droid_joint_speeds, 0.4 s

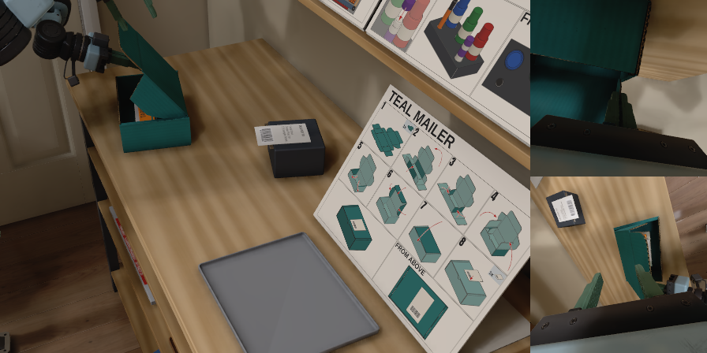R joints 153 9 -89 64 -83 96 -34, 618 -41 1111, 35 0 -94, -94 1 -35, 58. L joints 148 29 -123 124 -154 76 113, 602 117 932, 93 -2 -38, 3 100 2, 2. Torso joints 306. Base. Camera 598 -1408 1667, 17 79 -59, 98 -21 0

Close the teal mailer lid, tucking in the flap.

[-0.04, -0.25, -0.01, -0.15, -0.02, -0.04, 0.07, 0.48, 0.00, 0.00, 0.00, 0.00, 0.00, 0.00, 0.00, 1.00, 0.000, 0.000, 0.000, 0.000]
